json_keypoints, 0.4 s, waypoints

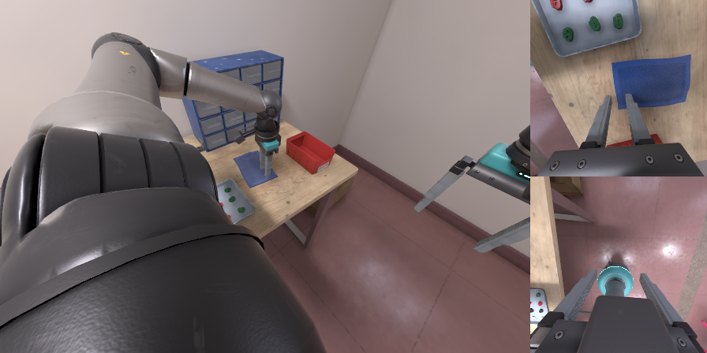R 401 5 989, 0 0 -100, 0 -100 0, 80. L 308 420 842, 0 5 -100, 16 99 5, 26. Camera 56 66 1262, 40 56 -72, 82 -58 0
{"right": {"points": [400.7, 5.0, 1108.8, 400.7, 55.0, 988.8, 400.7, -45.0, 988.8]}, "left": {"points": [307.5, 413.5, 961.7, 311.6, 442.3, 843.1, 304.4, 397.4, 840.7]}}

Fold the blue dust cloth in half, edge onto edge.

{"right": {"points": [400.9, 4.8, 1108.6, 400.9, 54.8, 988.6, 400.9, -45.2, 988.6]}, "left": {"points": [301.4, 413.4, 914.0, 306.2, 443.1, 795.6, 299.0, 398.2, 792.8]}}
